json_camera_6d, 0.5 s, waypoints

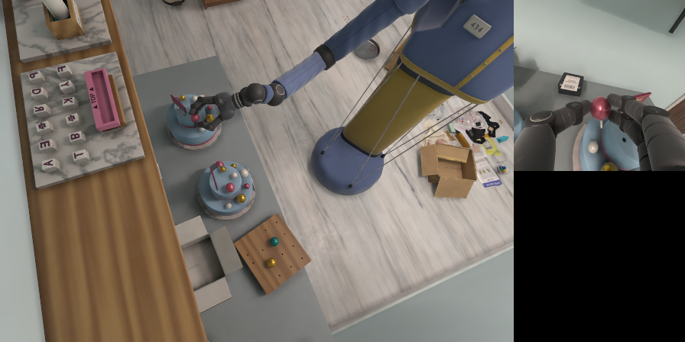R -244 -217 1110, -91 29 30, -28 -96 7, 25, tips 0 -24 176, 15 22 177, -15 24 178. Base. Camera 1262, 7 -33 -94
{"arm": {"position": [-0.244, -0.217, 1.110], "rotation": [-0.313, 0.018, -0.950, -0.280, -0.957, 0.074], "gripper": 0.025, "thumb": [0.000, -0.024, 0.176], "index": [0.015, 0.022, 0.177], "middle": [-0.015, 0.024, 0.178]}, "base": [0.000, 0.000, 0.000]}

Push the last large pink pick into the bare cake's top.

{"arm": {"position": [-0.251, -0.293, 1.122], "rotation": [-0.290, -0.451, -0.844, 0.098, -0.891, 0.443], "gripper": 0.011, "thumb": [0.000, -0.004, 0.168], "index": [0.015, 0.007, 0.172], "middle": [-0.015, 0.006, 0.171]}, "base": [0.000, 0.000, 0.000]}
